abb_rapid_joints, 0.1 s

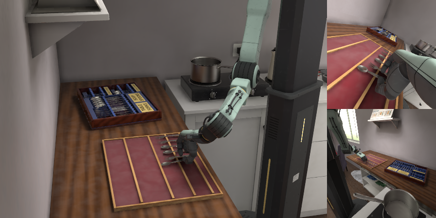R joints -113 22 60 -40 -108 135, 42 484 25, 21 13 -97, 92 -37 15, 7, tips 22 38 129, 24 75 131, 8 53 89, -13 48 79. Torso joints 832. Base. Camera -924 1462 813, 68 -62 -39, -67 -74 0
MoveAbsJ [-113.1,22.4,60.4,-40.2,-107.7,134.5], vmax, fine, tool0;
g_MoveTo 7.0;
Set_thumb [22.3,37.8,128.7];
Set_index [24.0,75.2,130.7];
Set_middle [7.8,52.6,89.3];
Set_ring [-13.4,48.5,79.4];
Set_torso [831.7];
Set_base [0.0,0.0,0.0];

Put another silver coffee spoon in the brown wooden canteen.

MoveAbsJ [-113.1,23.0,58.1,-39.7,-106.3,135.9], vmax, fine, tool0;
g_MoveTo 4.7;
Set_thumb [22.3,39.8,128.7];
Set_index [24.0,73.2,130.7];
Set_middle [8.0,52.2,89.1];
Set_ring [-13.4,48.5,79.5];
